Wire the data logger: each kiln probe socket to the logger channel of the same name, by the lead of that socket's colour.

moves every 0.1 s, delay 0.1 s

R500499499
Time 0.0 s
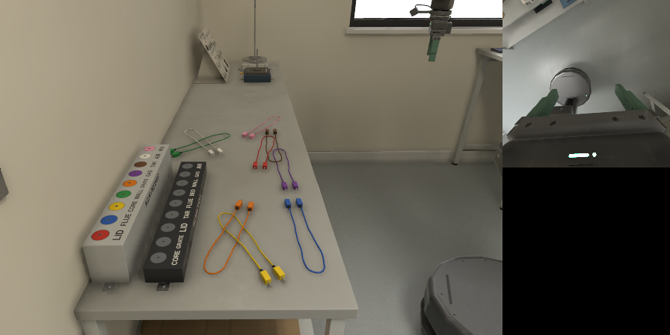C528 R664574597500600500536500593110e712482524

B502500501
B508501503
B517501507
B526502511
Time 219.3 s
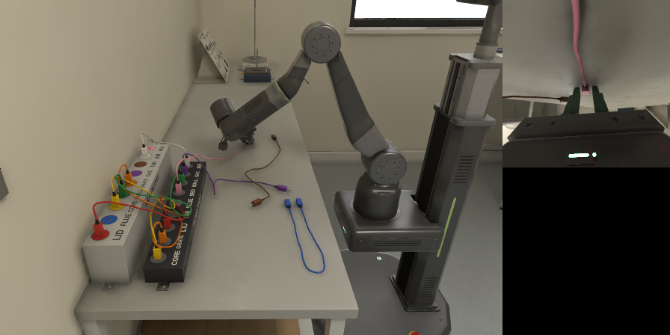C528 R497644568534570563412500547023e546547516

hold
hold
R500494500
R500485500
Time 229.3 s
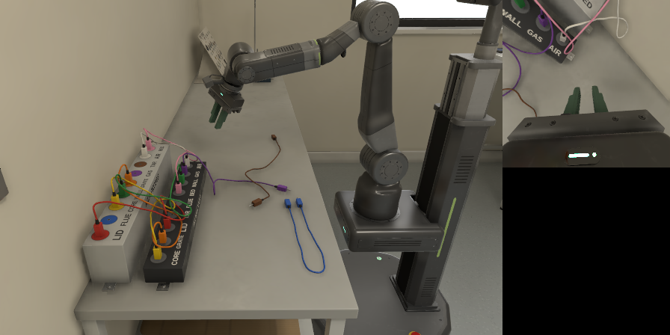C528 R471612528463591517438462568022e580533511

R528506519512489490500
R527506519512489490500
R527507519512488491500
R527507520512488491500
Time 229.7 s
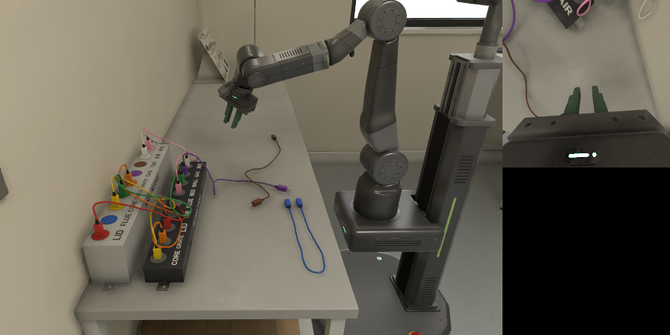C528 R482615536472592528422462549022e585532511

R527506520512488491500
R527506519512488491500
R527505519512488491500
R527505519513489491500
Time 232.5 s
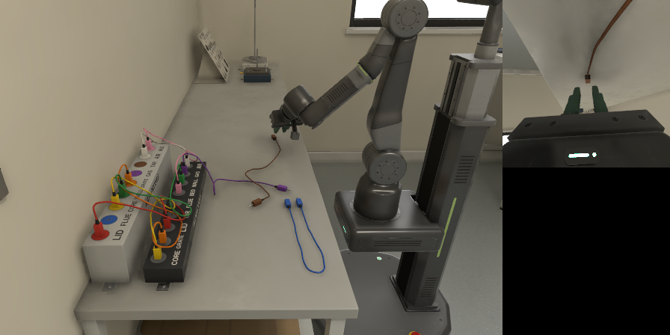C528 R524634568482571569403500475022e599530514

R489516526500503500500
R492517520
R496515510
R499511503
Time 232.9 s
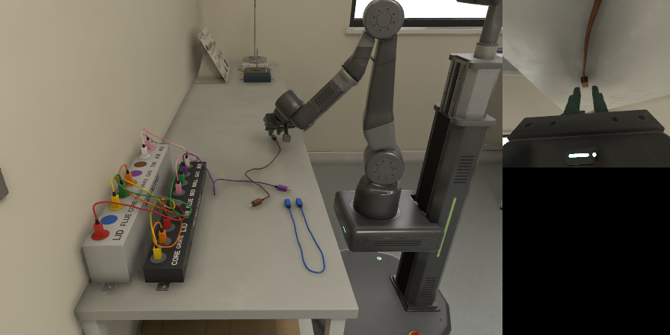C528 R520640578485571569402501478022e586531517

R500508500
R501504499
R501502500
hold
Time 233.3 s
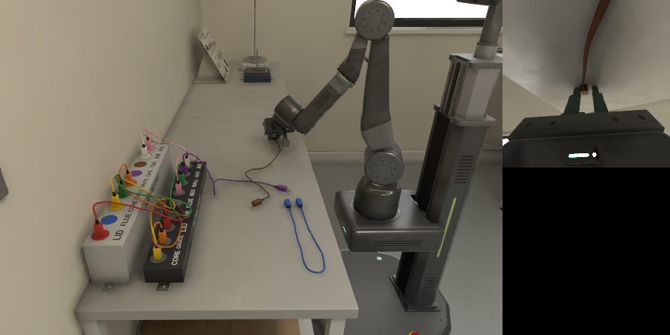C528 R520644578485571569402500478022e582532519

hold
R500499499500500500478
hold
hold
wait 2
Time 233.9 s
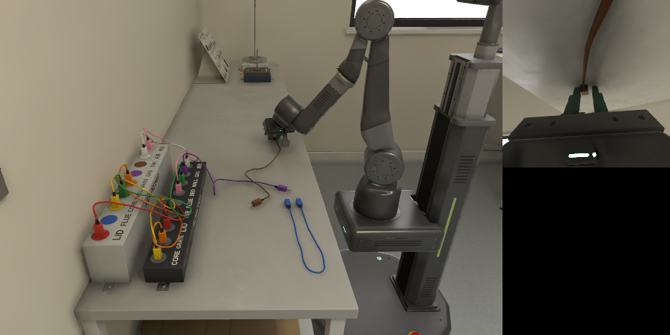C528 R520644578484571569403500478022e582532519

hold
R501498500
R501490500
R500481500
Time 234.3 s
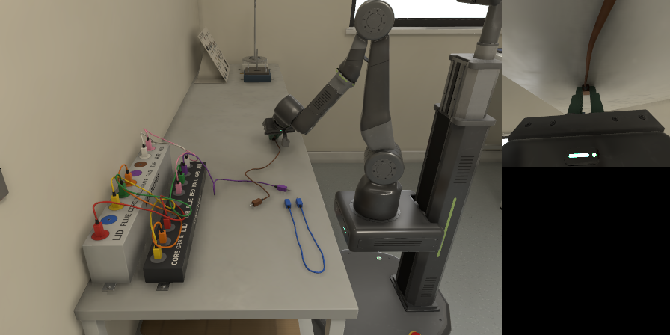C528 R520644578484571569403500478013e582532519

R500477499
R500478500
R500486500
hold
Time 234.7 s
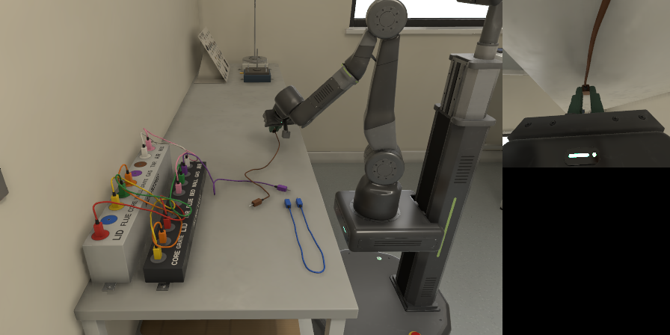C528 R520636578484571569403500478013e590531516

hold
hold
R498496495499502502500
R495490490497504503500
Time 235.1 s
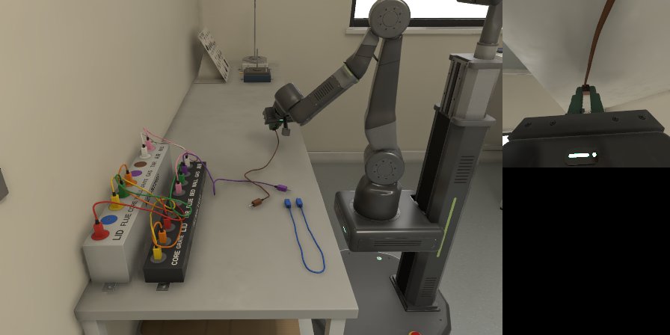C528 R520634578485571569402500478013e591531516

R491482482494507505500
R487476475490509507500
R485476468489510509500
R485481464488511509500
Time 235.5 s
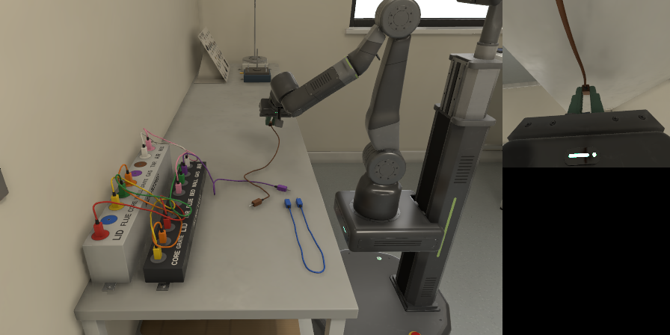C528 R515626570485577563401489490013e596530514

R486487459488512509500
R487493456488512509500
R488497454488511509500
R488498453488511510500
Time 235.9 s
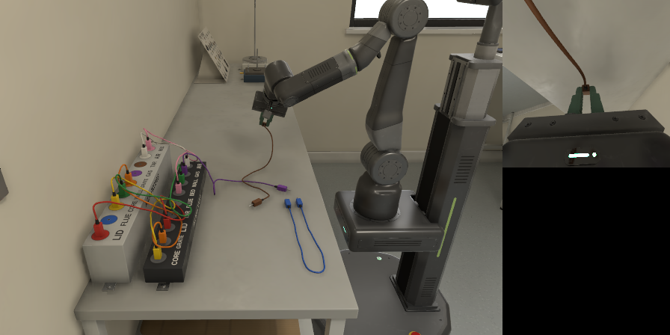C528 R509621552484584551404476510013e599530513

R488498453488512510500
R488498453488512509500
R488499453488511509500
R488498453488511510500
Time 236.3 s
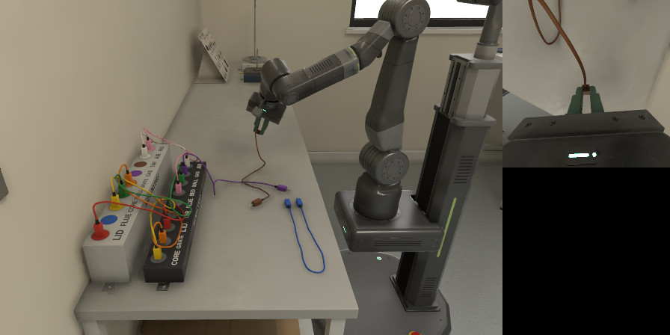C528 R504620531480590540411466531013e599530512

R488498453487512510500
R487498453487512509500
R486498454488511509500
R487497454488511510500
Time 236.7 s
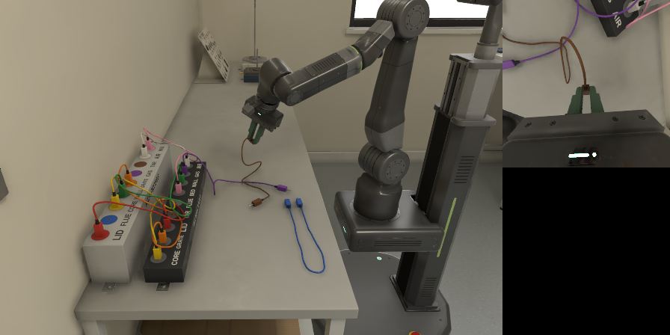C528 R499619511473592527424462552013e598530511

R487497453488512510500
R487497454488512510500
R487497454488511510500
R487496454488511510500
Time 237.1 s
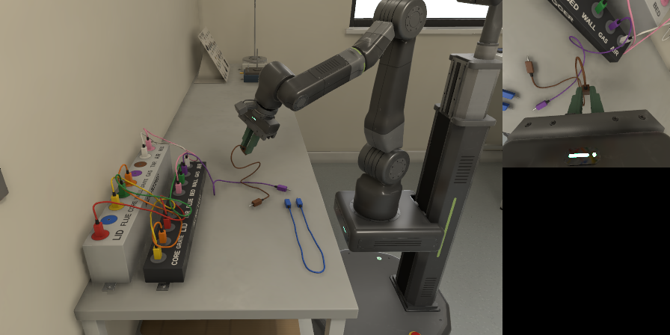C528 R493618490463591517440463571013e595530508

R487497454488511509500
R486497454488511509500
R485497455488511510500
R484497456488511510500
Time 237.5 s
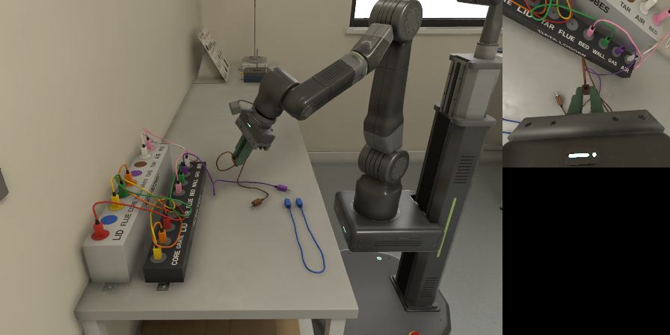C528 R487617470453588509458469585013e591531504

R481498457488511510500
R478500459488511510500
R476501460487511510500
R475502461487511509500
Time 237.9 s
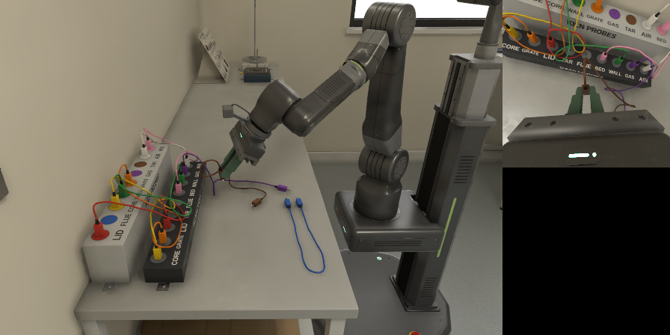C528 R478617451442581503478480595013e585533496

R474502464488511509500
R471504469489511509500
R467509479490509508500
R464514489493507506500
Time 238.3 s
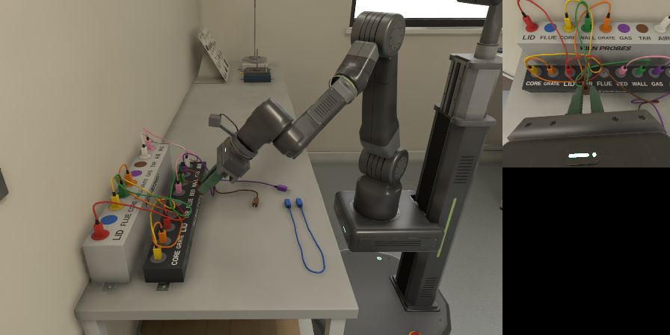C528 R466618436432573500495495600013e575537486

R468517497496504504500
R476517501
R486513502
R494509502
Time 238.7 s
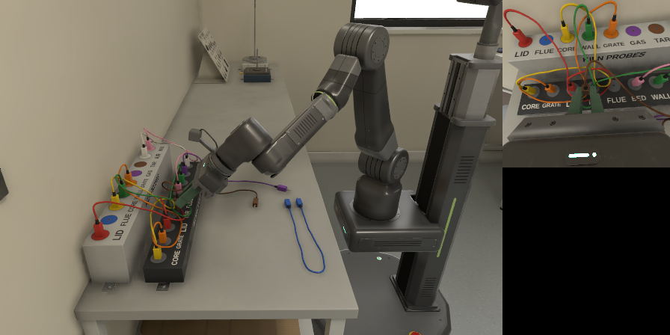C528 R453626435429570500501500600013e564543479

hold
hold
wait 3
R502499502
hold
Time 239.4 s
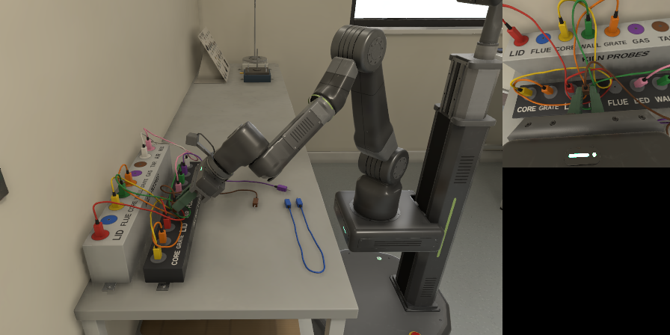C528 R453628435429570500500500600013e562544478

hold
hold
R502500504500500501500
R504502508
R506502511499500501500
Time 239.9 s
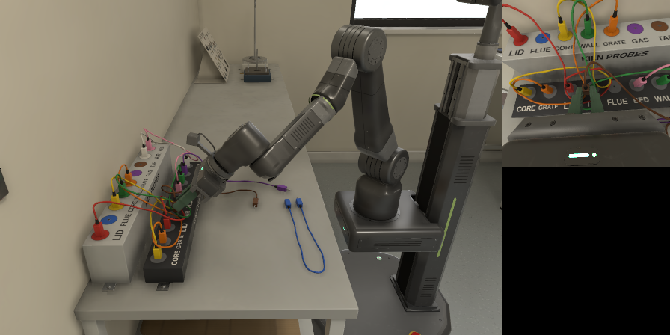C528 R453628435428570500500500600013e563544479

R506500511
R501499508
R495500504
R491500500
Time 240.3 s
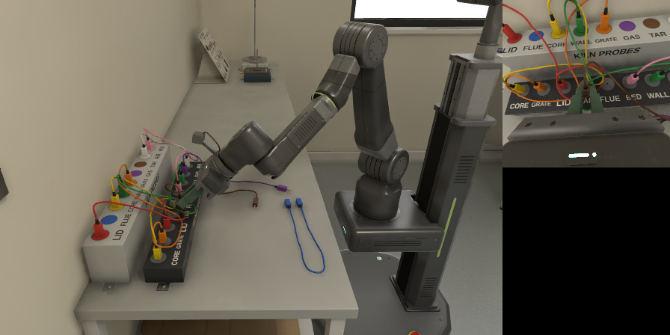C528 R454629439428569500500501600013e564543481

R489499499
R491498499
R494498500
R497498500
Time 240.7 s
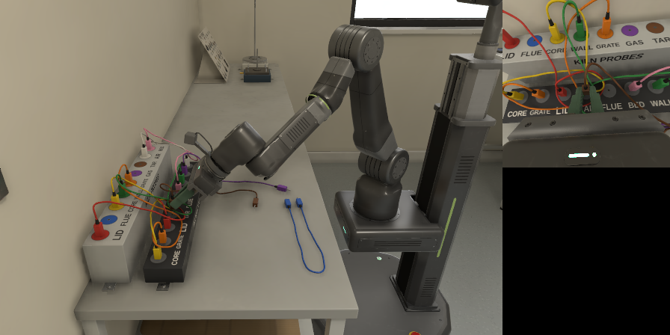C528 R450629439428569500500501600013e561544480

hold
hold
hold
R502492501
R503483501
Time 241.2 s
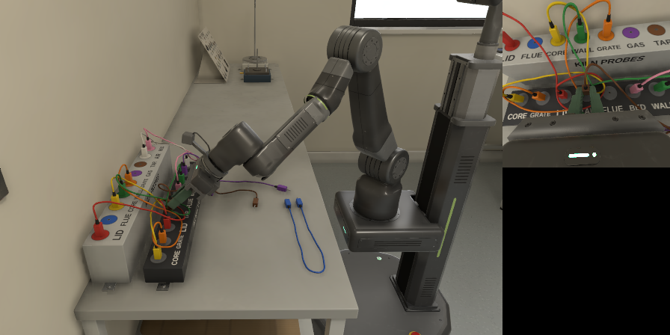C528 R449629439428569500500501600013e560545479

R504477501501500500500
R504476501
R504479505
R504485510500500501500
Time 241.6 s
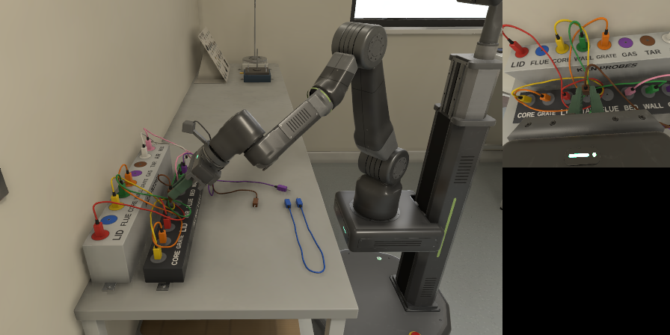C528 R450620439428569500500500600013e564543481

R504493515
R505502517
R504513511
R502520504
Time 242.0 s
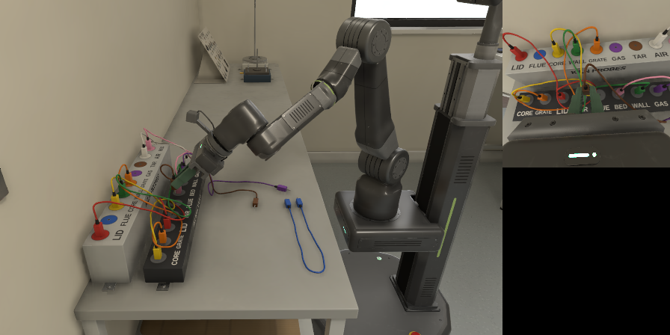C528 R452618444427569500500500600013e567540485

R500523500
R501521498
R505515491
R507506485
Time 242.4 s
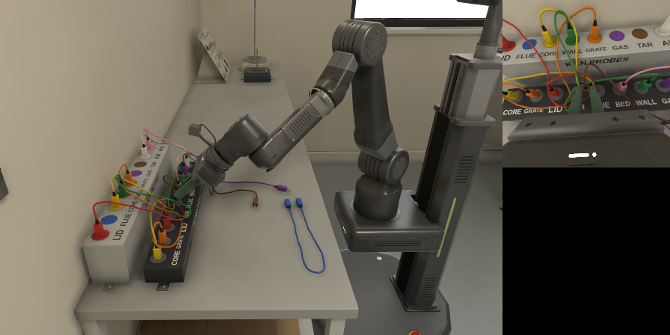C528 R452627444427569501500500600013e564542483

R502501484
R495499487
R490499496
R489498503
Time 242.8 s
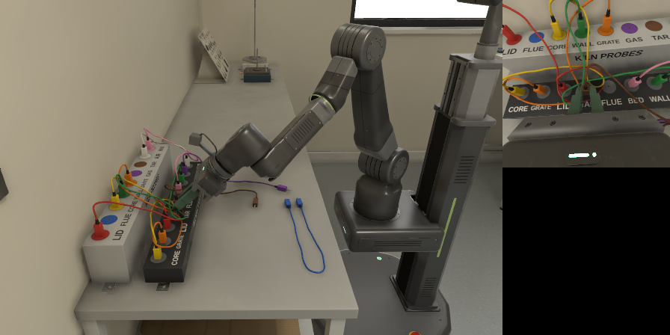C528 R452629438427569501500499600013e562544479

R493499505
hold
hold
hold
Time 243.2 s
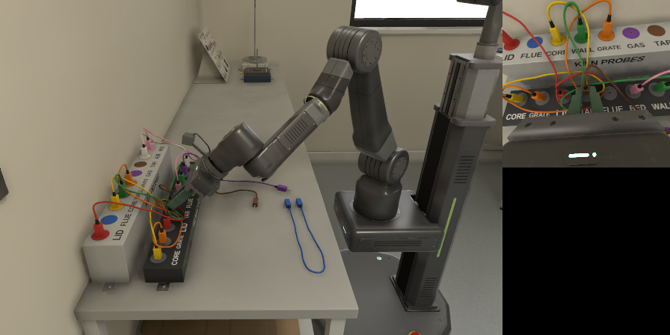C528 R449629439427569501500500600013e560545479

R500501501
R499503500
R500505500499500500500
R501505500
R500505501
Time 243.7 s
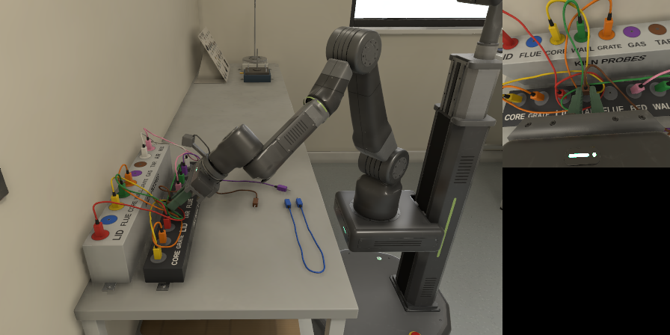C528 R449630438427569500500500600013e560545479

hold
hold
R498506501500500499500
R498511501500500498500
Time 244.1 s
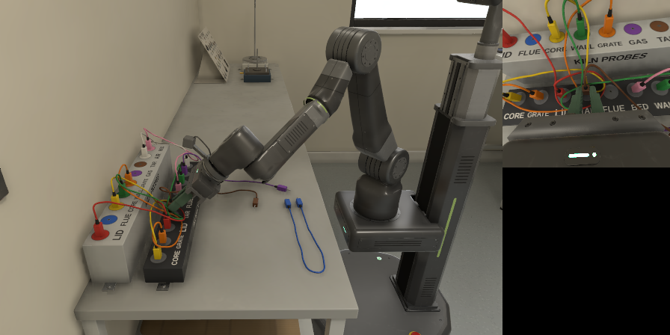C528 R449631438427569500500500600013e560546479

R497514501
R497515501500500498500
R497515501
R497513501
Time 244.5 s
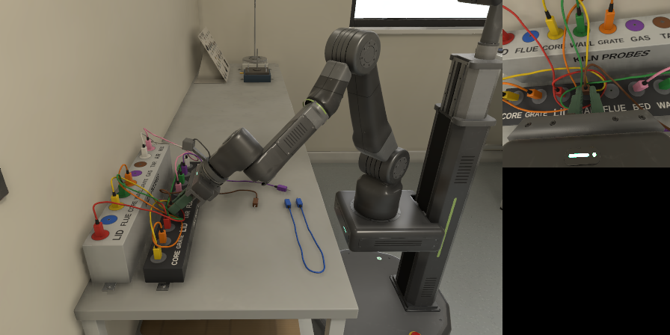C528 R449633438428570500500500600013e558546478

hold
R497511501
R498505501500500500500
R499498501500500501500
R499497501
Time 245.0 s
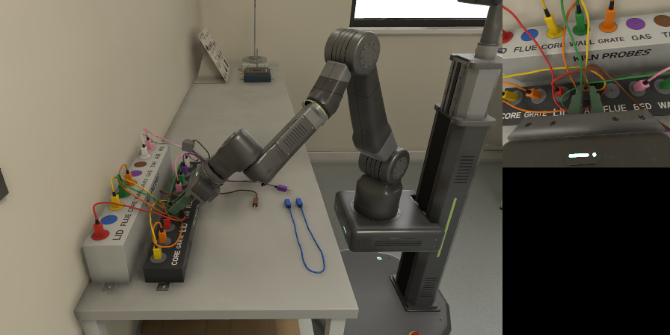C528 R449633438428569500500500600013e558546478

hold
hold
R499497501500500502510
R499497501500500502509
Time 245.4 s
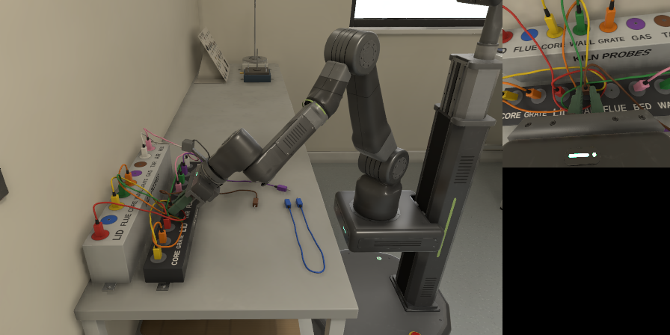C528 R449633438428570500500500600013e559546478

hold
hold
hold
hold
hold
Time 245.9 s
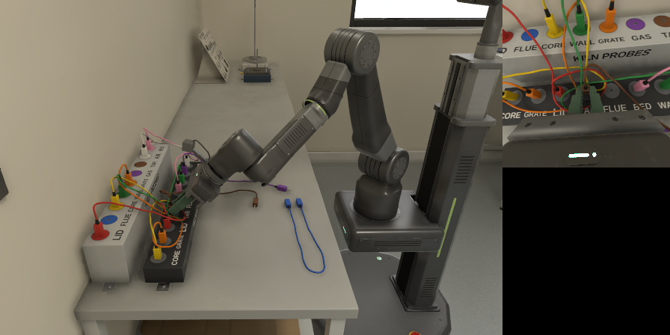C528 R449633438428569500500500600013e559546478

hold
hold
R501499501
R504496501
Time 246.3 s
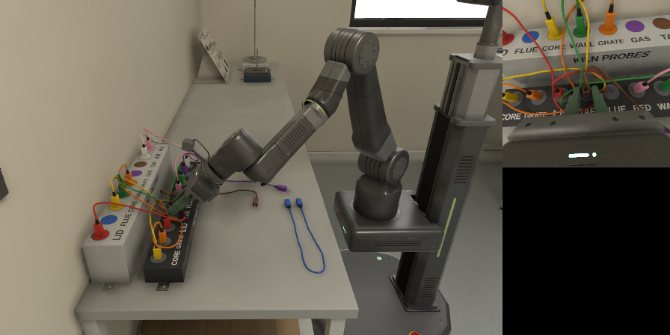C528 R449633439427569500500500600022e559546479

R508491501
R514483501499501499500
R521476502
R525476504497503497500
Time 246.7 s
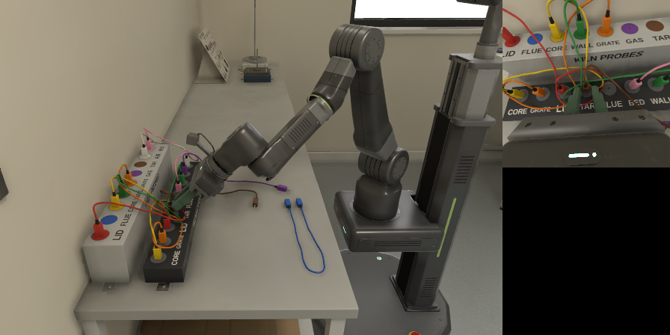C528 R453628439428569500501501600022e562544480

R523482507494506495500
R520489508491509493500
R518494510489510491500
R517496510489511490500
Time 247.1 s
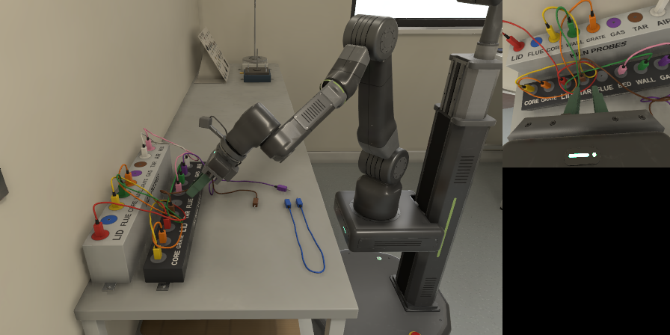C528 R462621441434575499511511599022e571539485

R517497511489512490500
R517498511488512490500
R516499512488511491500
R515500513489511491500
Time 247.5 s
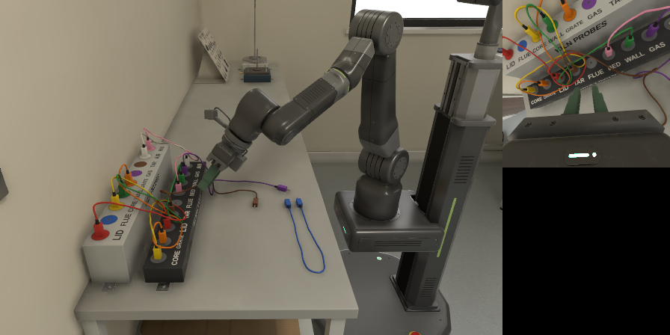C528 R469620446445583496530525592022e575537489

R514501513489511490500
R514502514489511490500
R514501514488511490500
R514502514488511490500
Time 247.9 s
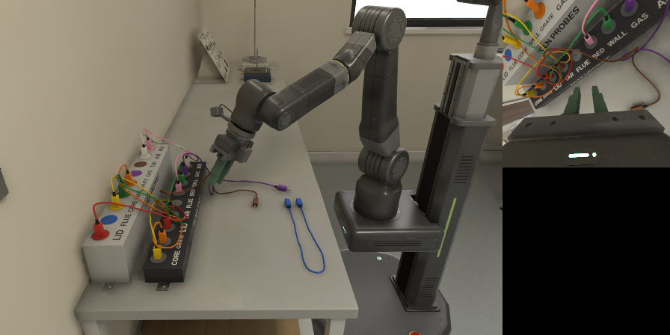C528 R475621451456589489549534581022e578535494

R513502513489511490500
R513502513489511490500
R513501513489511491500
R514501513489511491500
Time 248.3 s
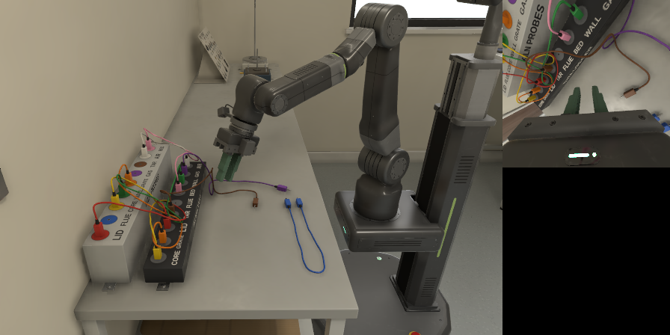C528 R481622456467592480566538565022e580534498

R514501513489512490500
R513501513488511490500
R513501513488511491500
R513501513489511490500
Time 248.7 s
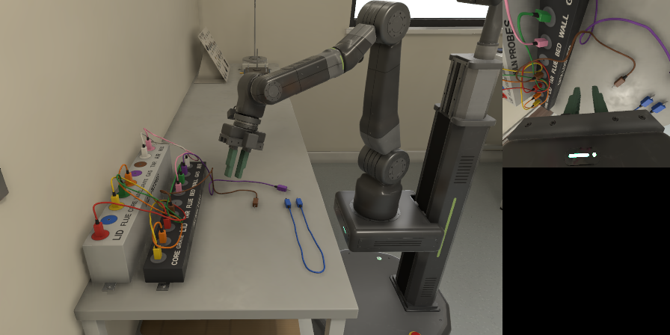C528 R486623462475592469581537545022e583533502

R513501513489511490500
R512500512489511491500
R513500512489511491500
R513501513488511490500
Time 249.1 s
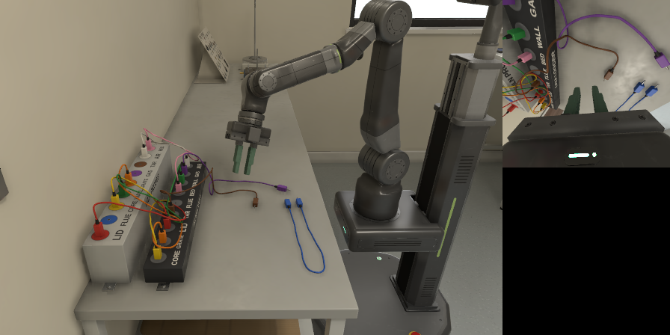C528 R492623467482588457592531525022e585532506

R512501513488511490500
R511501512489511490500
R512502511489511490500
R511505510489511491500
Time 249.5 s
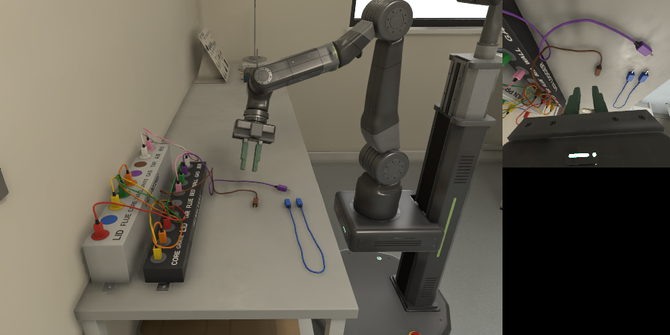C528 R497624472486582445598519504022e587531509

R509508509488511491500
R509512508489510491500
R509515509491509492500
R509515508493507494500
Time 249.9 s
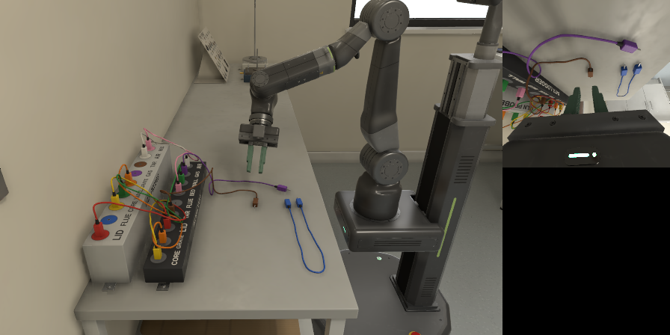C528 R501628476487574434599505486022e586531511

R508513507496504497500
R505508505
R503504503500500499500
hold
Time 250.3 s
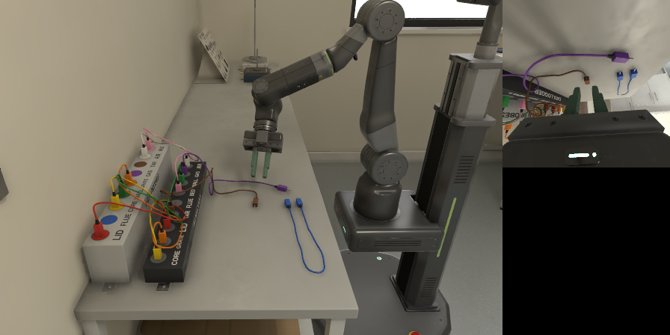C528 R503633479486571431598500481022e584532512

hold
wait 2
R500499499
R499500499
hold
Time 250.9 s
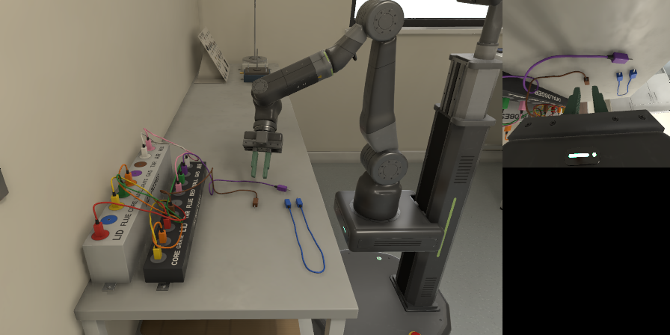C528 R503633479487571431598500481022e584532512

hold
hold
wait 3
R500503491498499501500
R498507481497498501500
